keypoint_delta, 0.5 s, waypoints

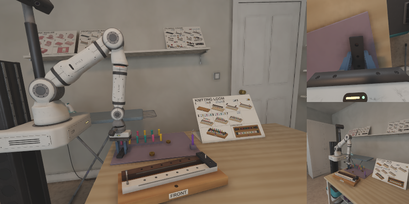R -200 384 733, 1 100 0, -99 1 12, 31. Base. Camera 406, -1 15 99, 100 6 0

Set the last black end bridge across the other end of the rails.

R528443409469499507531499494
